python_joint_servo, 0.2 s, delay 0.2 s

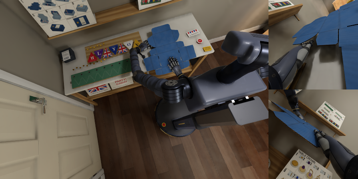R joints 19 20 -89 82 -76 -67 116, 438 12 684, 74 17 -65, 63 14 76, 28, tips 53 106 73, 27 144 96, 4 154 101, -18 146 96, -40 125 82. L joints 46 27 -47 43 111 -47 -82, 671 200 737, 20 -28 -94, -53 78 -35, 28, tips 55 -104 74, 26 -141 101, 4 -153 102, -18 -145 97, -39 -120 88. Torso joints 677. Base. Camera -86 407 1806, 33 2 -94, -24 -97 -10
right.servo_j([0.331, 0.343, -1.546, 1.440, -1.325, -1.170, 2.026])
right.gripper.move(0.028)
right.move_thumb(0.053, 0.106, 0.073)
right.move_index(0.027, 0.144, 0.096)
right.move_middle(0.004, 0.154, 0.101)
right.move_ring(-0.018, 0.146, 0.096)
right.move_little(-0.040, 0.125, 0.082)
left.servo_j([0.808, 0.473, -0.822, 0.744, 1.931, -0.828, -1.426])
left.gripper.move(0.028)
left.move_thumb(0.055, -0.104, 0.074)
left.move_index(0.026, -0.141, 0.101)
left.move_middle(0.004, -0.153, 0.102)
left.move_ring(-0.018, -0.145, 0.097)
left.move_little(-0.039, -0.120, 0.088)
torso.move(0.677)
base.move(0.000, 0.000, 0.000)

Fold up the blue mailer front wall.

right.servo_j([0.337, 0.411, -1.496, 1.668, -0.961, -1.111, 1.715])
right.gripper.move(0.032)
right.move_thumb(0.059, 0.102, 0.076)
right.move_index(0.027, 0.144, 0.095)
right.move_middle(0.004, 0.153, 0.102)
right.move_ring(-0.017, 0.144, 0.099)
right.move_little(-0.040, 0.121, 0.084)
left.servo_j([0.811, 0.474, -0.826, 0.754, 1.925, -0.824, -1.411])
left.move_index(0.027, -0.144, 0.096)
left.move_ring(-0.018, -0.145, 0.098)
left.move_little(-0.040, -0.123, 0.085)
torso.move(0.676)
